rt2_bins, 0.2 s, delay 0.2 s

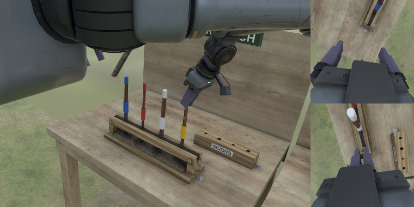R 472 -135 265, 3 41 -91, 100 -7 0, 11. L 476 323 298, 11 -41 -91, -97 -25 0, 94. Base. Camera -220 -513 627, 73 53 -43, 61 -79 6

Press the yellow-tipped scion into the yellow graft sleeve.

0 128 128 128 128 128 128 158 128 128 128 128 128 128 1 128 128 128
